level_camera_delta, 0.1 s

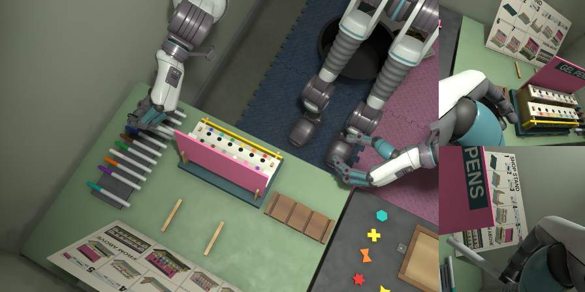R -200 907 436, -70 67 -25, 11 -24 -96, 6, tips 22 44 153, 30 70 154, 6 70 154. L 308 983 378, -65 47 60, 51 -31 80, 40, tips 21 -28 153, 30 -88 155, 6 -88 154. Camera 1147, -1 93 37, 100 1 0

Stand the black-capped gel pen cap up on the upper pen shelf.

R530489497499494519494t502523492i500486495m501493497 L500500500500500500501t500501500i500500500m500500500
